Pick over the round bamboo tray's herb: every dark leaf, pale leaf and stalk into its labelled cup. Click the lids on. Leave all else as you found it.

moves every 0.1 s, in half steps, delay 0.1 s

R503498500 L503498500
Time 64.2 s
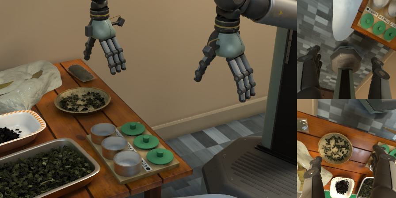C527 R460637584500600499574500433126t500425645i523574647m500574647r477574647e485535647 L545620508499600500425499566126t500576645i523426647m500426647r477426647e627591534

Ri500503499r500503499
Ri500511495r500511495
Ri500517491r500517491
Ri500519489r500519489
Ri500514491r500514491
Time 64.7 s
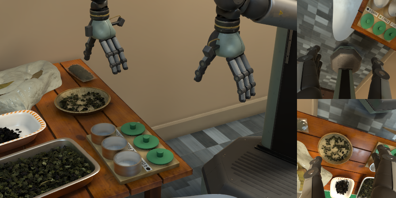C527 R460637584500600499574499433126t500425645i523585641m500574647r477585641e485535647 L545620508500600500425500566126t500576645i523426647m500426647r477426647e627591534

Ri500512491r500512491
Ri500509493r500509493
hold
Ri500504497r500504497
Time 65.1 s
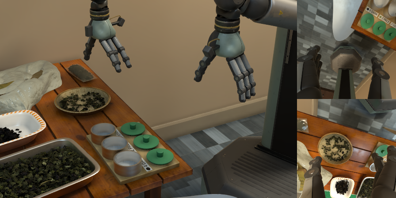C527 R460637584500600499574499433126t500424645i523600631m500574647r477600631e485535647 L545620508500600500425500566126t500576645i523426647m500426647r477426647e627591534

B504500504
B515499515
R501498498 B529498529
B539498538
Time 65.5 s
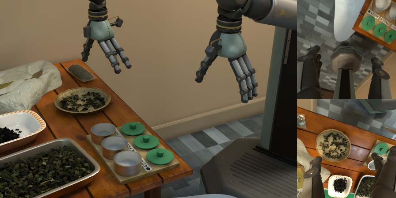C527 R459636577500600499576499435126t500424645i523603629m500574647r477603629e483535643 L545619503499600500423500564126t500576645i523426647m500426647r477426647e626591533

B544498542
B541498539
B532499532
B519499520
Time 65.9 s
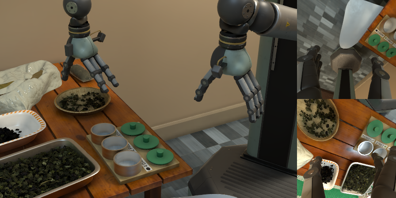C527 R450637543501600500583499445126t500424645i523603629m500574647r477603629e467535613 L544620480500600501416500555126t500576645i523426647m500426647r477426647e622591521

hold
hold
hold
hold
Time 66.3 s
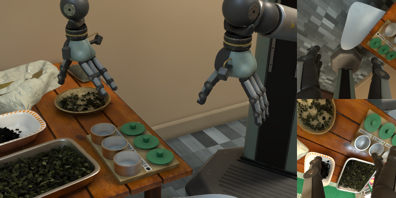C527 R449636539500600499584500447126t500424645i523603629m500574647r477603629e463535605 L546620478499600500415500553126t500576645i523426647m500426647r477426647e622591518

hold
hold
hold
hold
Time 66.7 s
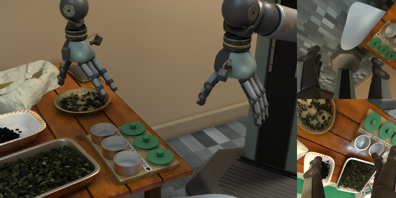C527 R449637538500600499585499447126t500424645i523603629m500574647r477603629e463535604 L545620477500600500415500553126t500576645i523426647m500426647r477426647e622591518

L503498503
hold
R503502500 L501502499
R503514500e500518497 L503514500e496514499
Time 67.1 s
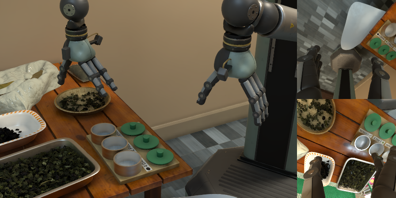C527 R449637538500600499584499447126t500424645i523603629m500574647r477603629e463535604 L545620477500600500415500553126t500576645i523426647m500426647r477426647e622591518

R501530501e500534497 L503530500e497532500
R501544501e501546496 L503546500e497542500
R501550499e501548493 L501552501e500542500
R501544499e500544494 L501544501e500540500
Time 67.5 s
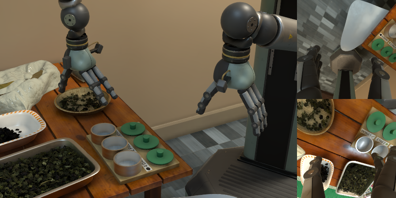C527 R449645538500600499585499447126t500424645i523603629m500574647r477603629e463541604 L545628477500600500415500553126t500576645i523426647m500426647r477426647e622597518

R503536500e500542497 L503538500e497540500
R501530501e500540500 L503532500e496538499
R501526501e499536501 L501526501e496538496
L501510501e496522496
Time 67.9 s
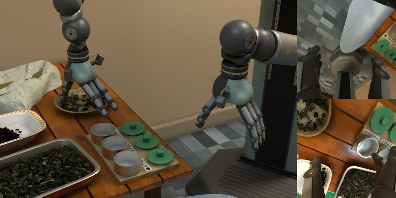C527 R449653538500600499585499447126t500424645i523603629m500574647r477603629e463550604 L546637477500600500415500553126t500576645i523426647m500426647r477426647e622606518

hold
hold
L503500500
hold
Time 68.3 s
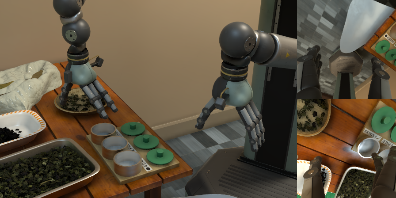C527 R449654538500600499585499447126t500424645i523603629m500574647r477603629e463552604 L546637477499600500415500553126t500576645i523426647m500426647r477426647e622609518

R503498506500498500500t500502500m500498500 L507500499
R500490523500486500500t500505500m500495500 L531498492
R497482540500474500500t500509500m500492500 L555500485e521510524
R497478545500470500500t500510500m500490500 L548500489
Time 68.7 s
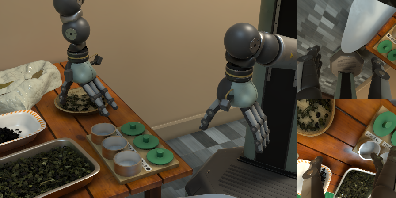C527 R449653541500600499588500453125t500428645i523603629m500570647r477603629e463551606 L550637476500600500415500553126t500576645i523426647m500426647r477426647e624609518

R498480541500472500500t500510500m500489500 L521500496
R500488525500482500500t500509500m500489500 L506500497
R500496508t500507499m500489499
Rt500506499m500489499
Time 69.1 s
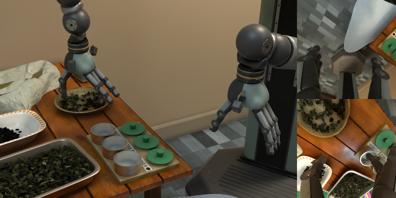C527 R448650548500600499595499468100t500439646i523603629m500557647r477603629e463547614 L554638475500600500415500553126t500576645i523426647m500426647r477426647e626611521

Rt500506500m500489500
Rt500507500m500489497
Rt500508500m500489492
R503496500t500509499m500488487 L503498503
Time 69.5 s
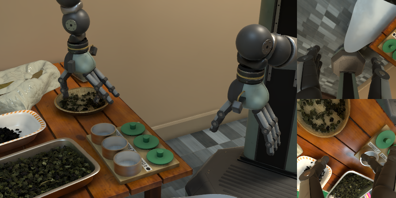C527 R448650548500600499595500468080t500445645i523603629m500543645r477603629e463547614 L554638475500600500415500553126t500576645i523426647m500426647r477426647e626611521

R503494500t500509498m500489487 Le493500507
Rt500509495m500490491
Rt500509492m500490496
Rt500509490m500490499
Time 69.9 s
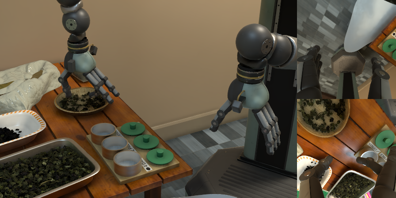C527 R448649548500600499595500468056t500456643i523603629m500529631r477603629e463547614 L554638475500600500415500553126t500576645i523426647m500426647r477426647e626611522

Rt500510488m500490500
Rt500510491m500495500
Rt500509494m500495500 L503498500
Rt500507498m500496500
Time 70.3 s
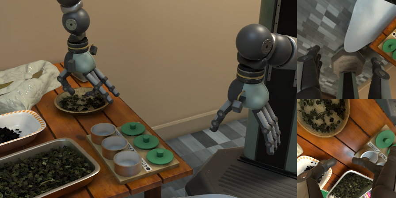C527 R448649548500600499595500468034t500468630i523603629m500520631r477603629e463547614 L554638475500600500415500553126t500576645i523426647m500426647r477426647e626611522

Rt500506500
Rt500507501
hold
Rt500505500
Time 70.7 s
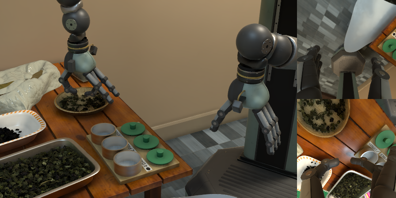C527 R448650548500600499595500468024t500475629i523603629m500516631r477603629e463547614 L554637475500600500415500553126t500576645i523426647m500426647r477426647e626611522

Rt500504500
R500494511500494500500t500504500
R497486537501476499500t500501499m500497499
R494478565501458499500m500501500
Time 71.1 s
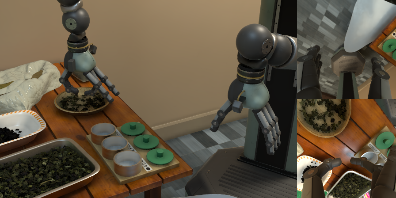C527 R448649550500600500596499471019t500480630i523603629m500516631r477603629e463547615 L554638475500600500415500553126t500576645i523426647m500426647r477426647e626611522

R491472588500444500500t500502500m500501500
R489474600500436500500t500502500
R488480605500432500500
R489490595500436500500
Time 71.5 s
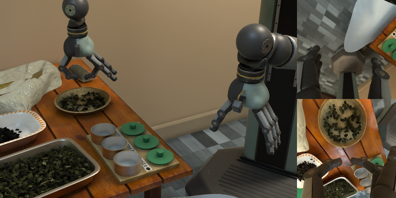C527 R445644569500600500599500514018t500481629i523603629m500517631r477603629e465539628 L554637475500600500415500553126t500576645i523426647m500426647r477426647e626611522

R491496576500450500500
R494500554499466499500
R498500527500482500500
R501498507
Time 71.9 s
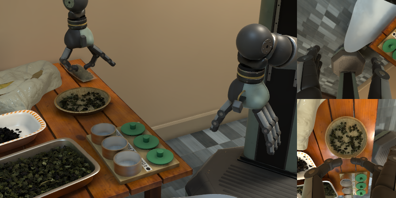C527 R443644584500600500589500545018t500481629i523603629m500517631r477603629e469531640 L554638475500600500415500553126t500576645i523426647m500426647r477426647e626611522

hold
hold
R497514489500522497500t500502500m500498500
R493534479501544493500t500503499i500499501m500495498r500499501
